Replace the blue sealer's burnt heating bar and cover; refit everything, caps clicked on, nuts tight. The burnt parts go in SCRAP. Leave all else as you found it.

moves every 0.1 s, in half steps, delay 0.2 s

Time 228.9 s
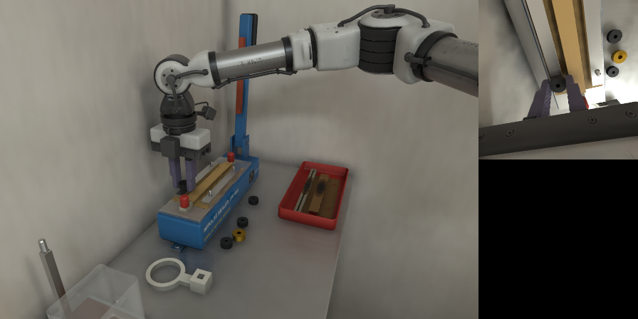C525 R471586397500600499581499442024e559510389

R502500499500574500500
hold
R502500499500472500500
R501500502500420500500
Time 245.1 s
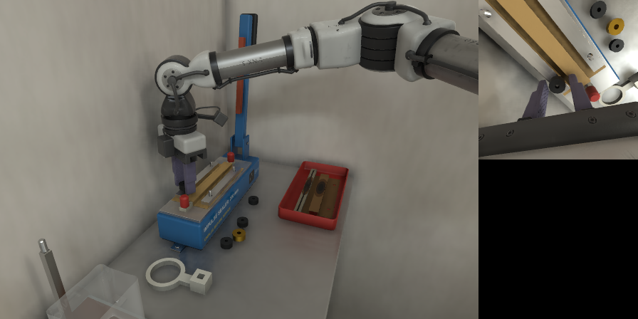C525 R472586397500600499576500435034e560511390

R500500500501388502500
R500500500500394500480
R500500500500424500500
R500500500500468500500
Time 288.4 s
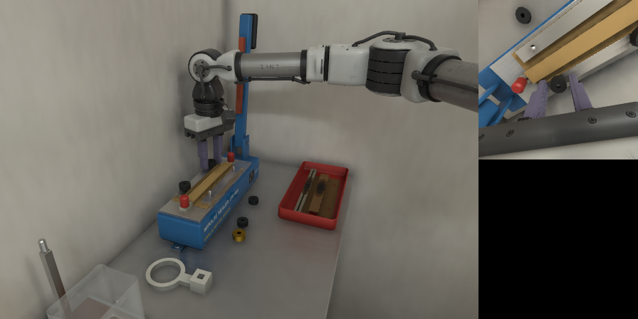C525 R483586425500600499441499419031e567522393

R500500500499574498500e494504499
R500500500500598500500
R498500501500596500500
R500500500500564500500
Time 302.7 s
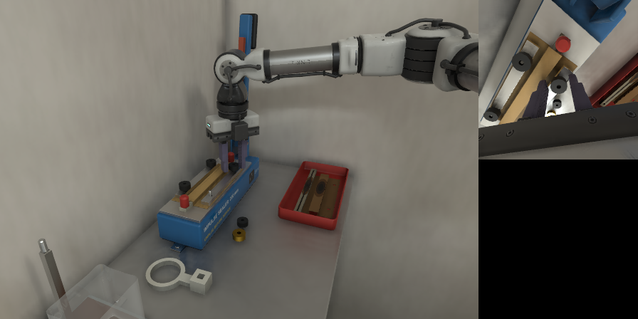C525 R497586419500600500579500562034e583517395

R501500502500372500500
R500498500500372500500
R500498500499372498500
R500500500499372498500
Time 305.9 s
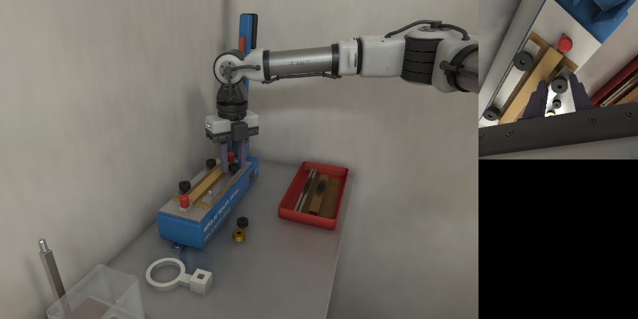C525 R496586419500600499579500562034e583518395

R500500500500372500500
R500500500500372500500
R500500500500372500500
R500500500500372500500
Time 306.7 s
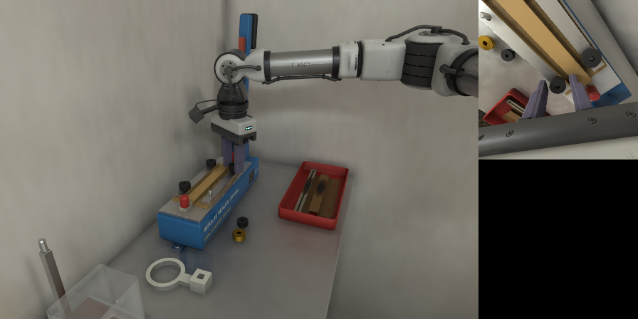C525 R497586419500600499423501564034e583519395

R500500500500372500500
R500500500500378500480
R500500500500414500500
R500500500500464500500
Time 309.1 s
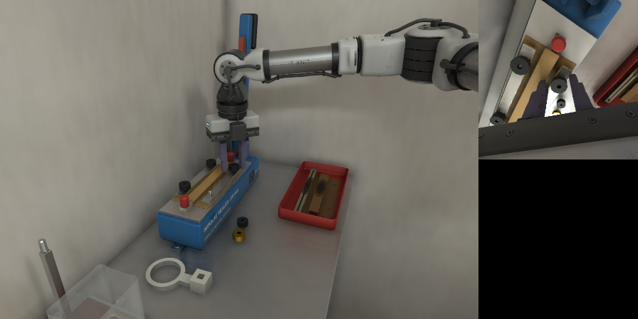C525 R497586419500600499594500534035e582517395

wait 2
R500500500500452500500
R500500500500402500500
R500500500500374500500
R500500500500372500500
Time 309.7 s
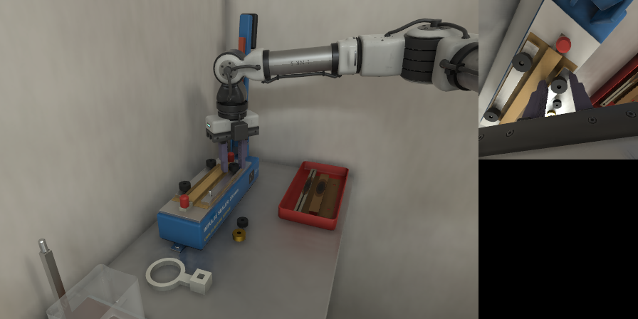C525 R497586419500600499579500562035e582517395

R500500500500372500500
R500500500500372500500e503512500
R500500500500372500500
R500500500500372500500
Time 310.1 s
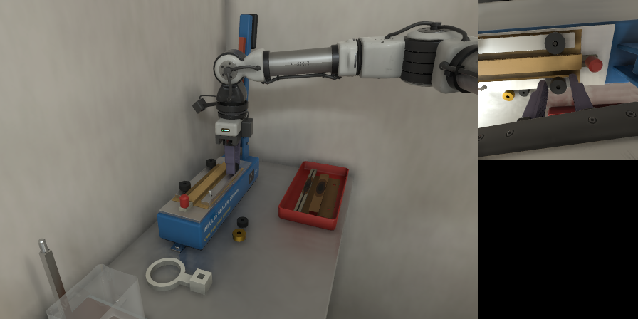C525 R497586419500600499502501600035e583518395

R500500500500372500500
R500500500500372500500
R500500500500372500500
R500500500499372498500
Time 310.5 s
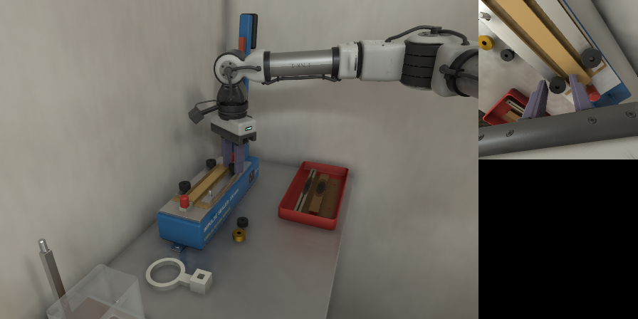C525 R497586419500600499423500564035e583520395

R500500500499372498500
R500500500500378500480
R500500500500414500500
R500500500500464500500
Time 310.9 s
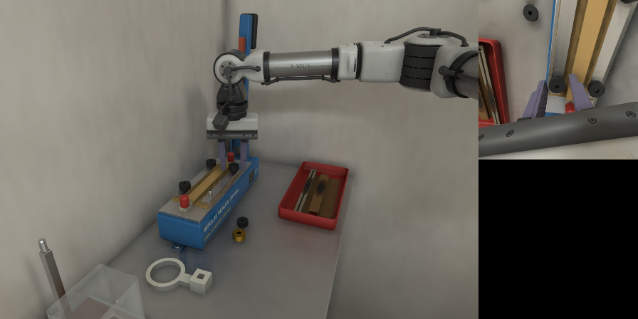C525 R497586419500600499402500482035e583520395

R500500500500536500500
R500500500500592500500
R499500498500622500500
R497500500500628500500e502500499
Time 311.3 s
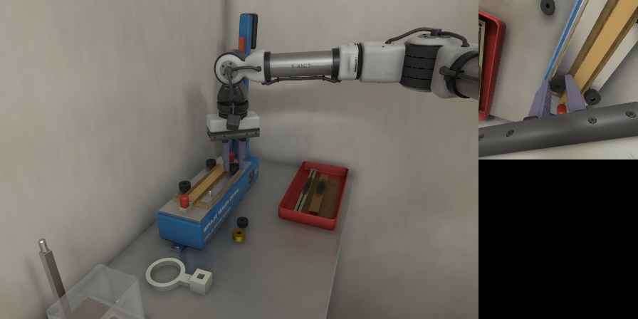C525 R497586419500600499400500494023e583520395

R497500500500628500500
R497500500501628502500
R497500500501628502500
R497500500501628502500
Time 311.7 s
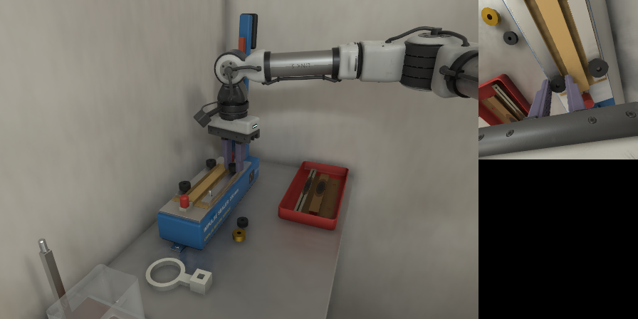C525 R497586419500600499433501574023e583520395

R497500500501628502500
R496500501501628502500
R496500501503628500500e496502501
R496500501502628499500
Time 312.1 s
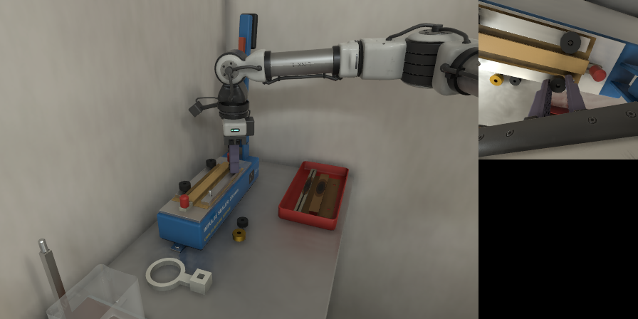C525 R497586419500600499515501599023e583518395

R496500501500630500500
R497500502501622502512
R497500502503584500500
hold
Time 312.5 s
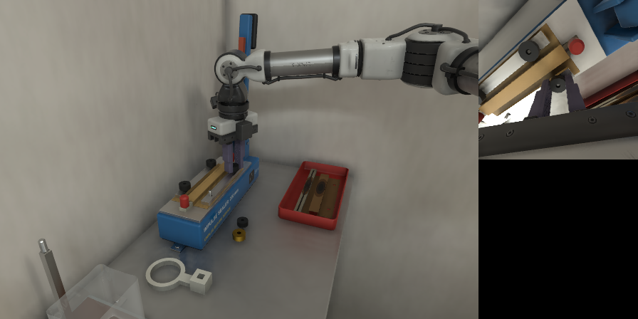C525 R497586419500600499586501552023e583518395

R498500501500468500500
R500500500500412500500
R500500500500382500500
R500500500500376500500
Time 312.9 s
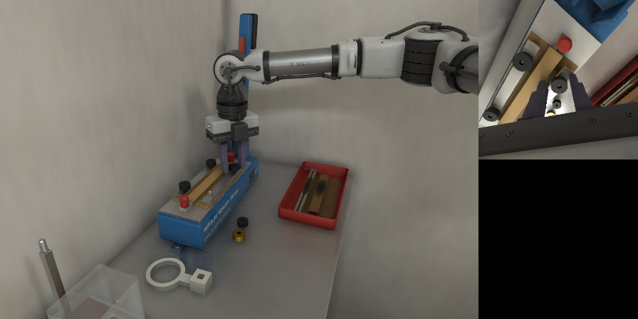C525 R497586419500600499579500561035e583518395

R501500502500378500500
R501500502500378500500
R500500500500376500500
R500502500500376500500
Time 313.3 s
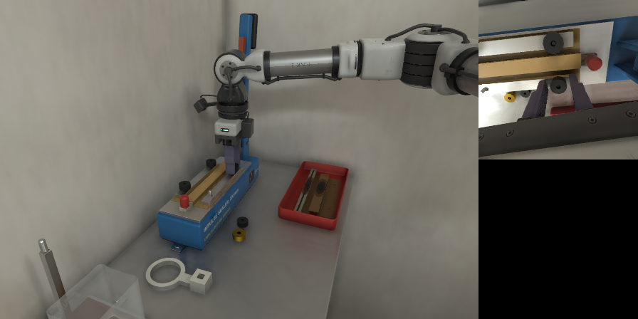C525 R497586419500600499507501600035e583519395

R500502500500376500500
R500500500500378500500
R499498498500378500500
R500500500500376500500
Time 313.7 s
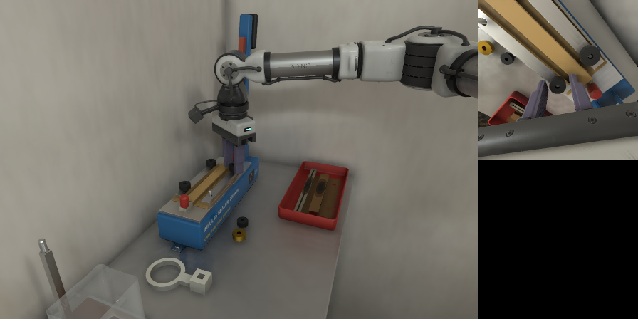C525 R497586419500600499429500570035e583520395

R500500500500376500500
R500500500500376500500
R500500500500378500500
R500500500502378499500
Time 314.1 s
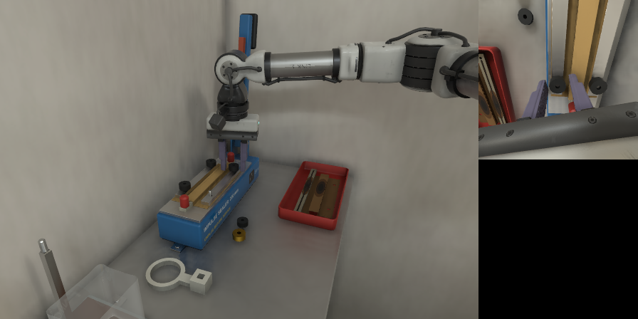C525 R497586419500600499400499492035e583520395

R500500500502378499500
R500500500499382498479
R500500500499418498500
R498500501500466500500
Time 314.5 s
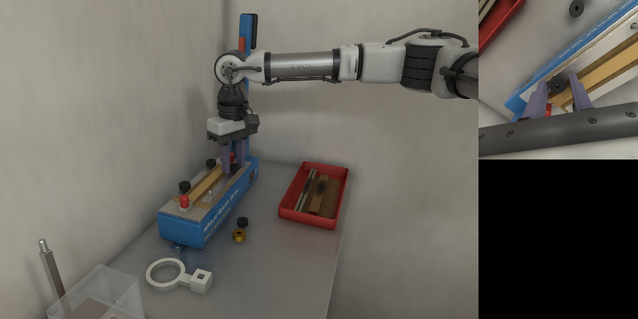C525 R497586419500600499439499420035e583521395

R500500500500532500500
R500500500500586500500e500502500
R500500500500614500500
R500500500500620500500
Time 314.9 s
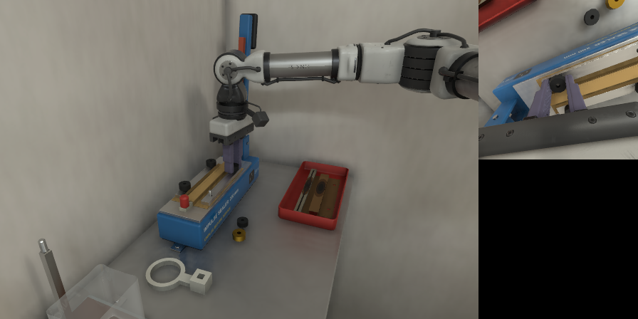C525 R497586419500600499431499428023e583521395

R499500498500620500500
R499500498500622500500
R499500498500622500500
R499500498500620500500
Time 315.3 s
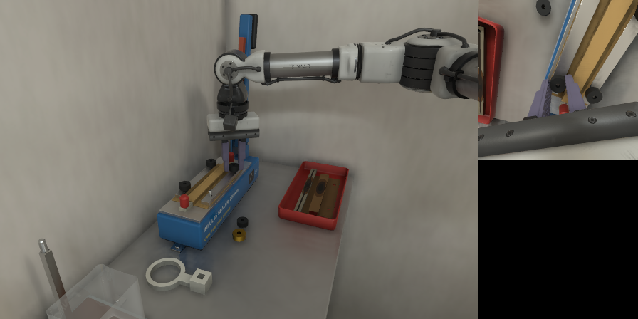C525 R497586419500600499400500503023e583520395

R497500500500620500500e500502500
R497500500500620500500
R496500498500622500500
R496500498500622500500
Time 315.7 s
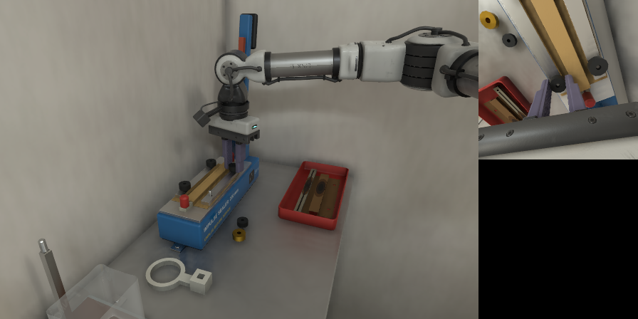C525 R497586419500600499435501576023e583520395

R494500499501620502500
R496500501501620502500
R496500501501620502500
R496500501503614500500
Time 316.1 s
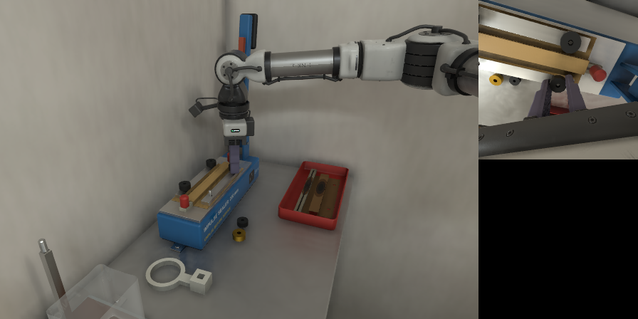C525 R497586419500600499513501599023e583519395

R496500501503576500500
R496500501501534502500
hold
hold
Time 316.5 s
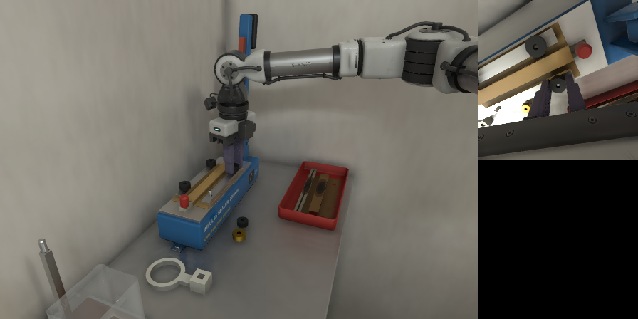C525 R497586419500600499561500579024e583518395

R497500502500502500510
hold
hold
hold
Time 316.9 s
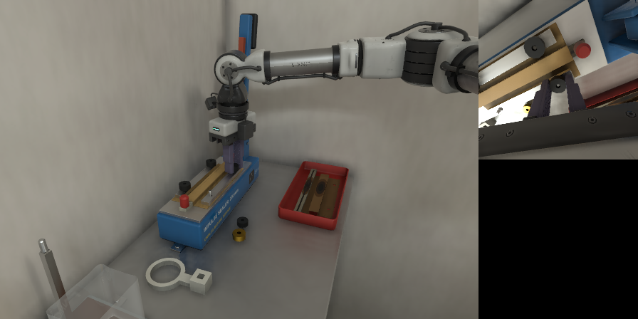C525 R497586419501600499562500578024e583518395

hold
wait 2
R498500501
hold
hold
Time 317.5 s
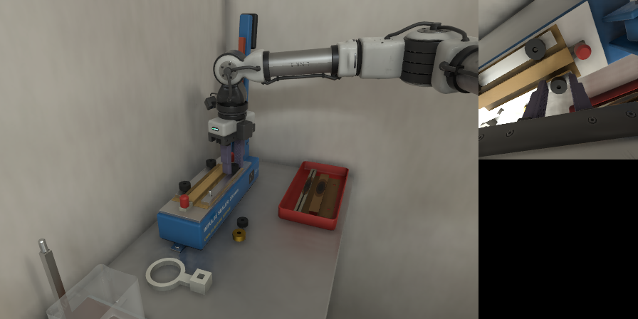C525 R497586419500600499562500578034e583518395

hold
R500482500500498500500
R501464494500490500500
R506458467500466500500
R513470436500438500500
R517488411500416500500
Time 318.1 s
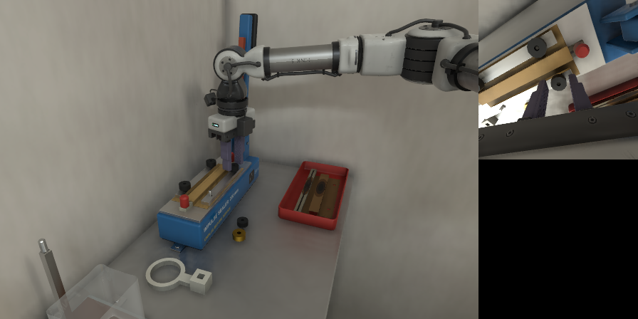C525 R497582418500600499559500581034e584515395

R522504403500410500500
R520532407499406498500
R516558422499408498500e517536503
R508578453497412500500
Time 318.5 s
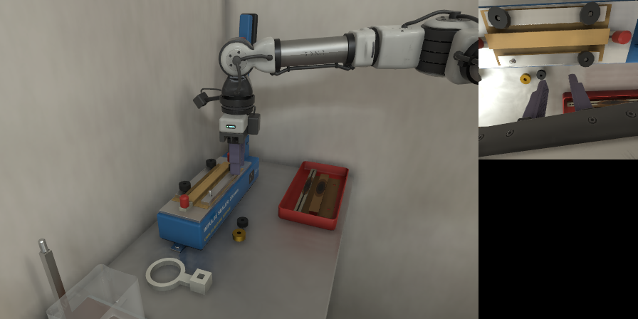C525 R500580401500600500506500600034e590514395

R503584480497422500500
R500570497499442498500
R500550500500464500500
R500526500500482500500
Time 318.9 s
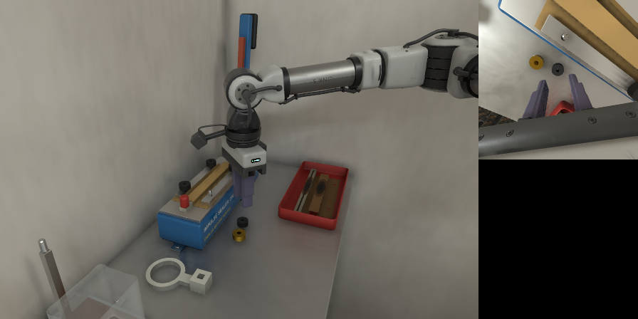C525 R502595392500600499449501586034e591523396

hold
hold
hold
R501514502
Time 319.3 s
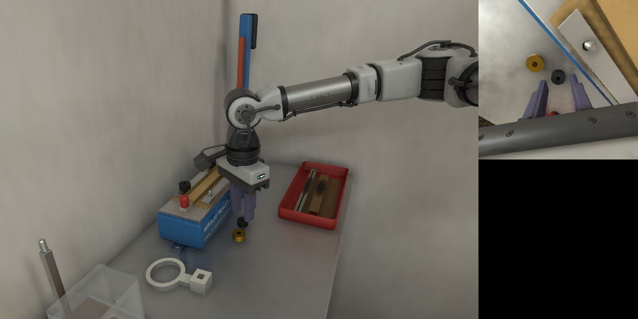C525 R502600392500600499440501580034e590525396

R501528502
R503534500
R500526500
R500516500
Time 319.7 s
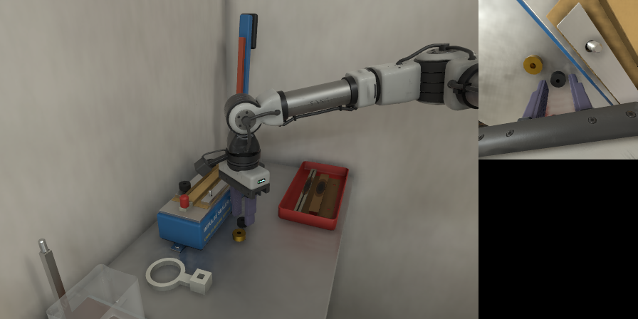C525 R502604392501600499440501580034e590527396

hold
hold
R500500500500500500479
hold
hold
